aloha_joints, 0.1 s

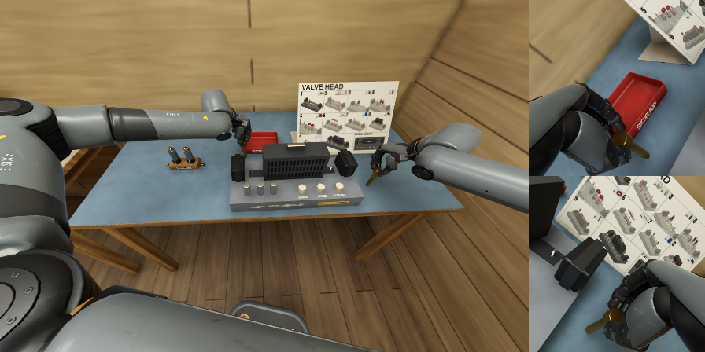R joints 61 88 -72 115 66 -42 40, 607 -294 918, 0 -1 -100, 97 25 0, 16, tips 16 31 123, 25 63 124, 6 64 124, -14 42 56. L joints 79 70 -89 103 61 -45 55, 669 202 921, 1 0 -100, -98 18 -1, 16, tips 17 -30 123, 25 -65 124, 6 -60 123, -14 -43 56. Torso joints 604. Camera 127 14 1356, 65 12 -75, 19 -98 0
[1.381, 1.227, -1.547, 1.805, 1.073, -0.778, 0.968, 0.17, 0.017, -0.030, 0.123, 0.025, -0.065, 0.124, 0.006, -0.060, 0.123, -0.014, -0.043, 0.056, 1.057, 1.529, -1.256, 2.002, 1.148, -0.739, 0.697, 0.16, 0.016, 0.031, 0.123, 0.025, 0.063, 0.124, 0.006, 0.064, 0.124, -0.014, 0.042, 0.056, 0.604]

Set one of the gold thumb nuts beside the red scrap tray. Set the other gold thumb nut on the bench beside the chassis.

[1.328, 1.213, -1.549, 1.788, 1.020, -0.724, 1.001, 0.01, 0.019, -0.042, 0.120, 0.024, -0.056, 0.122, 0.006, -0.057, 0.121, -0.013, -0.043, 0.056, 1.028, 1.505, -1.270, 1.996, 1.064, -0.733, 0.737, 0.01, 0.018, 0.050, 0.117, 0.024, 0.052, 0.121, 0.006, 0.053, 0.119, -0.013, 0.042, 0.057, 0.604]
